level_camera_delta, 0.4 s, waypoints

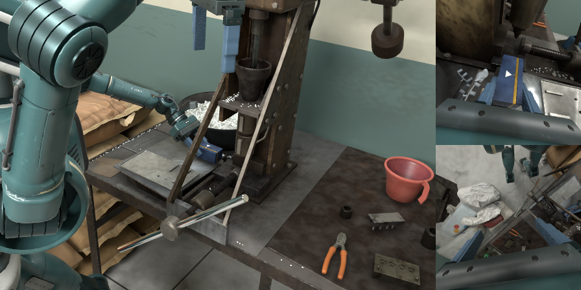R 4 205 665, 0 100 0, -41 0 91, 110. L -8 720 1231, 68 59 -44, -55 -1 -84, 45. Base. Camera 800, 3 49 87, 100 -6 0

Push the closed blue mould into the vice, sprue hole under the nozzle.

R498499498500500500500 L506498502499500498488 B500500500
